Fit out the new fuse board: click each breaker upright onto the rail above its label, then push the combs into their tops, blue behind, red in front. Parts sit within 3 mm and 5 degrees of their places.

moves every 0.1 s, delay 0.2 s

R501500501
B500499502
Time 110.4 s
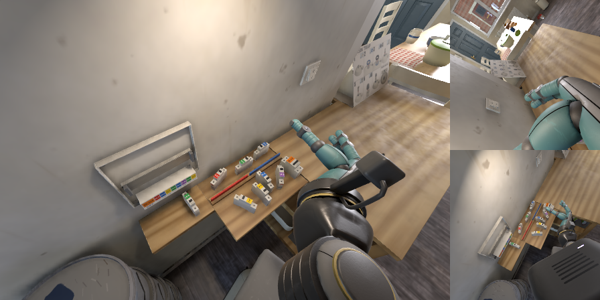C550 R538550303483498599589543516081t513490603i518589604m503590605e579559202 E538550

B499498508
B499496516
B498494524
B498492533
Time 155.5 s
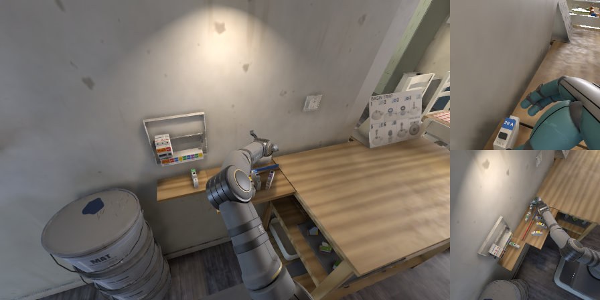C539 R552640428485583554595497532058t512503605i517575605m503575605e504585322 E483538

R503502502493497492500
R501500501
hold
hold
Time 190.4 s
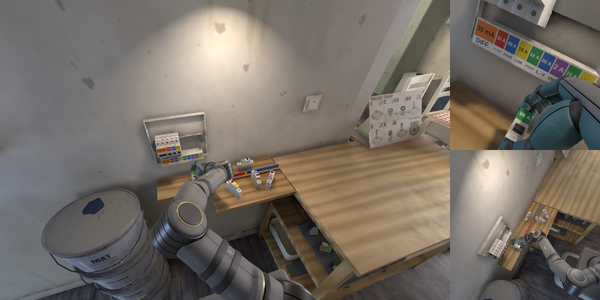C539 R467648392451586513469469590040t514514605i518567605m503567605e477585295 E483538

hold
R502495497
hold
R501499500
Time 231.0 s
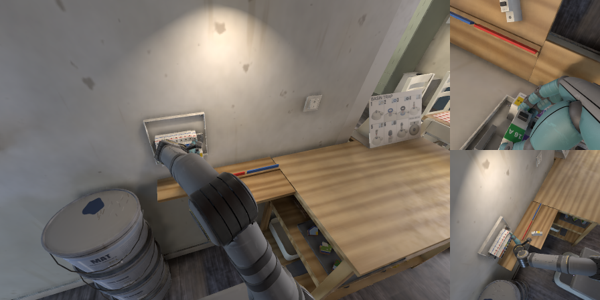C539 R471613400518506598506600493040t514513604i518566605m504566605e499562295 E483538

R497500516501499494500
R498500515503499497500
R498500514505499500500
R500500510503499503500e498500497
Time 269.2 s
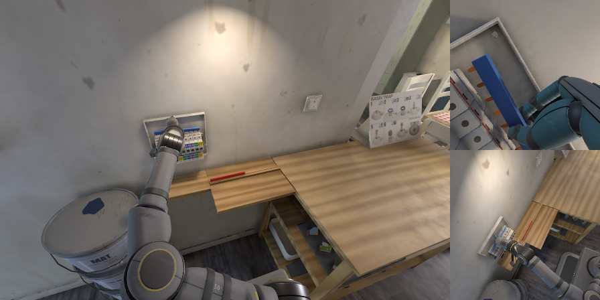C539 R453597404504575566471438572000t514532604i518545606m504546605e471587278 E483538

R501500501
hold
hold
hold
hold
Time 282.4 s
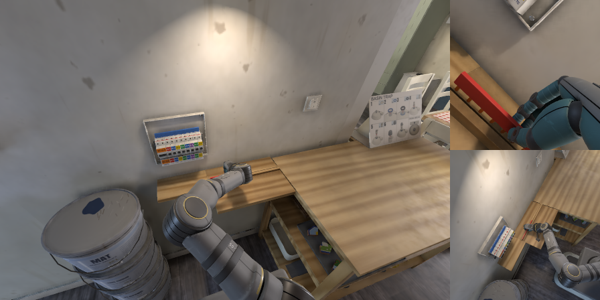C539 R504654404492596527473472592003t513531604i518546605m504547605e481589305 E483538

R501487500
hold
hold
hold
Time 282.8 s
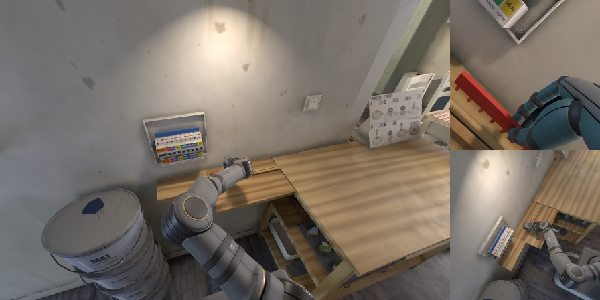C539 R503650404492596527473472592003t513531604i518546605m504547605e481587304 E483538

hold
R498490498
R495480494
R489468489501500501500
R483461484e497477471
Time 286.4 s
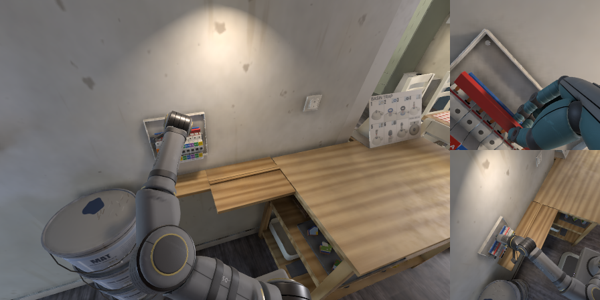C539 R454595399488591539475459588003t513531604i518546605m504547605e476580282 E483538

hold
R501501501
R500502502
R500503502
R500502502
R500501502
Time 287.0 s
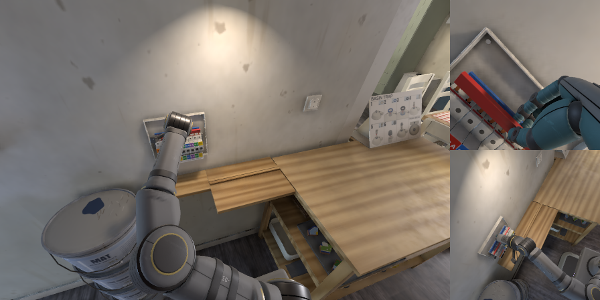C539 R454595399488591539475459588003t513531604i518546605m504547605e476580282 E483538

R501501502
R501502503
hold
R500503502
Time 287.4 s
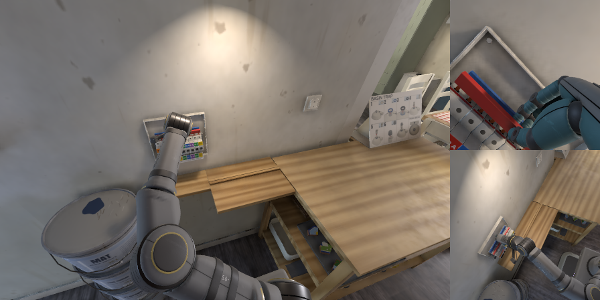C539 R454596399488591539475459588003t513531604i518546605m504547605e476580283 E483538

R500503502
R500504502
Rt501503499m500498499
R501503502
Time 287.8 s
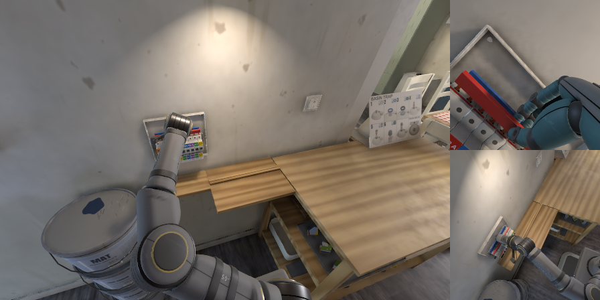C539 R454596400488591539475459588003t513531604i518546605m504547605e475581283 E483538

hold
hold
hold
R500502502500501499500t502507498i499495498m500497499
Rt502514495i499491497m500495498
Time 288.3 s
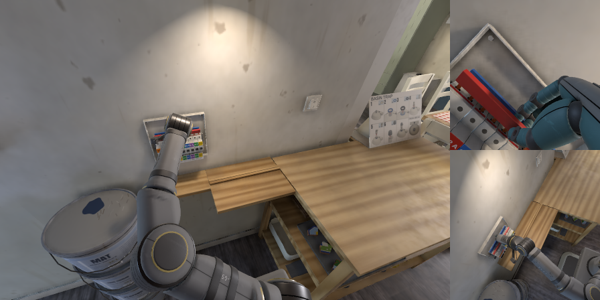C538 R454597400488591539475459588003t513531604i518546605m503547604e475581283 E483538

R500502502t503518493i499489495m500494497
R500503502
Rm501494497
R501503502t502516493i499490496
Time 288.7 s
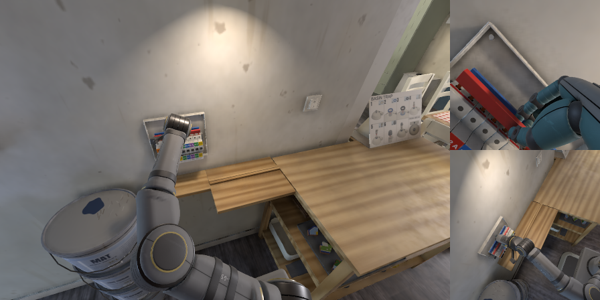C539 R454597400489591539475459588001t513532604i518545605m503546604e475581284 E483538

R501503502500500499500
hold
hold
R500503502500500500500
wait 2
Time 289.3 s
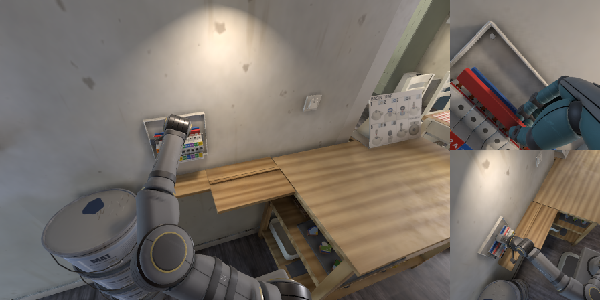C538 R454597400490591540475459588001t513533603i518546605m504546604e475582284 E483538

R501501501t502512496i499492497m500495498
R501498500t501504499i500497499m500498499
R501497500t500499500i500501500m500501500
R501496500t500499500i500501500
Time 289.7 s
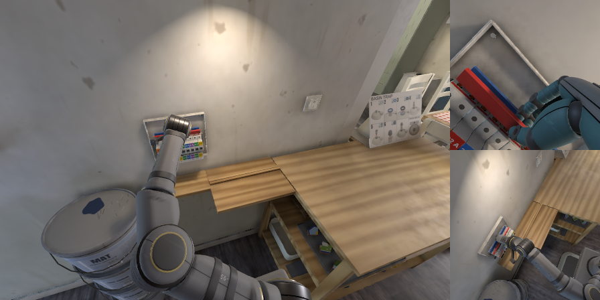C539 R454597400490591540475459588002t513532604i518546605m504547605e475582283 E483538

R501494499t500499500i500502500m500502500
R502491498t500498500i500502500m500502500
R502491495502499501500i500502500m500502500
R501492492503498502500i500502500
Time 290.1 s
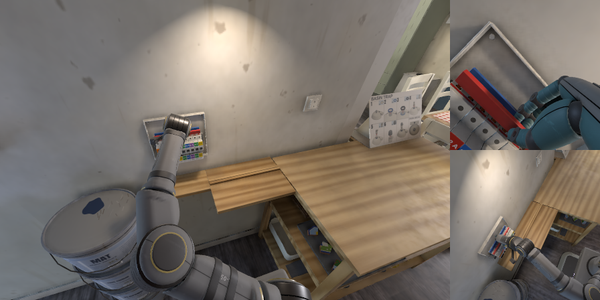C539 R454596400490591540475459588006t513530604i518548605m504548605e475581283 E483538

R502495491502498502500t500499500i500503500m500502500
R503498491t500499500
R502501496t500498500m500502500
R501504500499500500500
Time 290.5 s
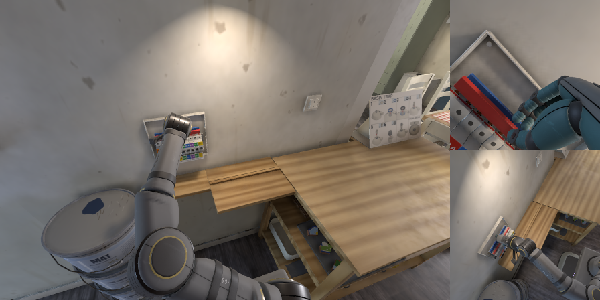C539 R454594398488590541474457586010t513528604i518551605m504550605e476579280 E483538

R500507504
R500509505
R500510504m500500501
R500510503
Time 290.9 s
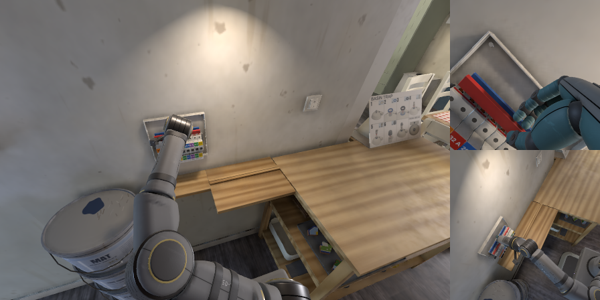C539 R454595397488590541474457587012t513527604i518552605m504552604e476580280 E483538

Rm499500501
hold
R501504502
R501502502
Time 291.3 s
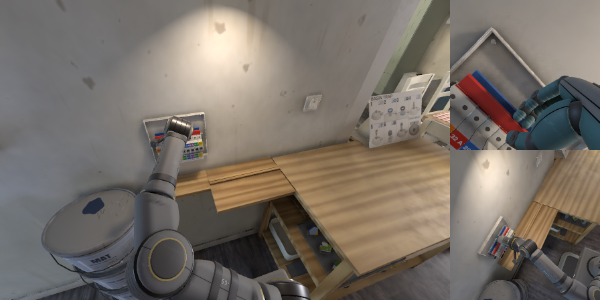C538 R454596398488590542474457586014t513527604i518552605m503553605e475580280 E483538

R501500502
R501497502m500499501
R501494501m500499501
R502492501m500499501
R502492501
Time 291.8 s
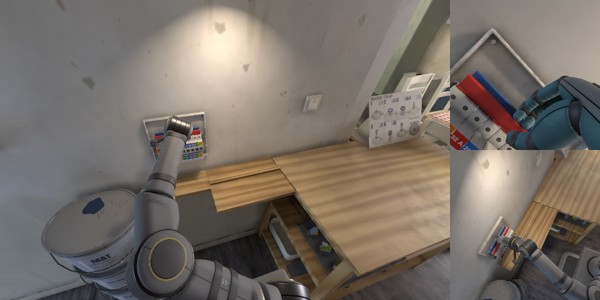C539 R454596398488590541474457587013t513527604i518552605m503552605e475580281 E483538

Rm500500499
hold
hold
hold
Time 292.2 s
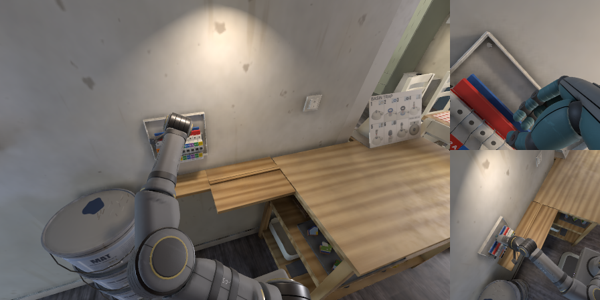C539 R454594398488591541474458587013t513527604i518552605m503552606e476579281 E483538

R503496493t500496500i500504500m500504500
R505492485t500491500i500509500m500509500
R510488471t500486500i500514500m500514500
R513486459t500483500i500517500m500517500
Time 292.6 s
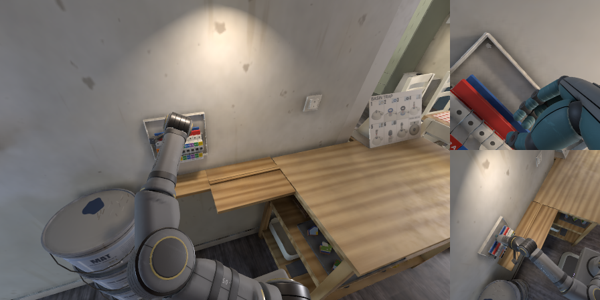C539 R455593395488590541474457587024t513521604i518558605m503558605e476579279 E483538

R516485449t500483500i500516500m500516500
R518487444
R518490444t500494500
R517493450
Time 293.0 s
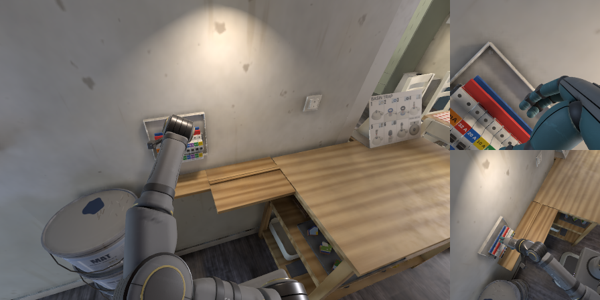C539 R458589383488590541474457586058t513504604i518575606m503575605e477576266 E483538

R512495465
hold
R504499493
hold
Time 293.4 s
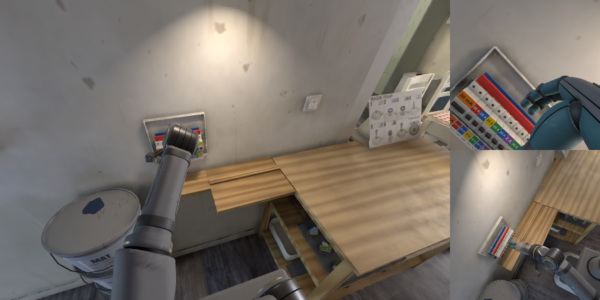C538 R462587370487590541474457587061t513502604i518576605m503576605e479577254 E483538

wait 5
R501500502
hold
hold
hold
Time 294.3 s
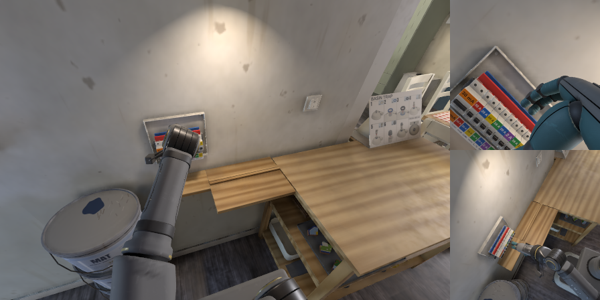C539 R463587369488591541474458587061t513502604i518576605m503576605e479577253 E483538

hold
hold
hold
hold
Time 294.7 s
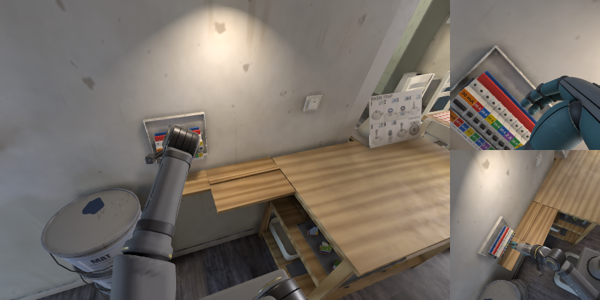C539 R463587369488591541474457587061t513502604i518576605m503576605e479577253 E483538

hold
hold
hold
hold
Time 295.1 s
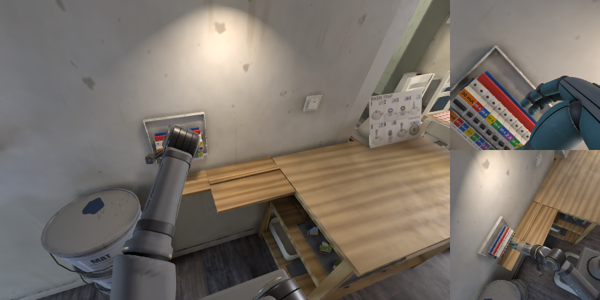C539 R463587369488591541474457587061t513502604i518576605m503576605e479577253 E483538

done
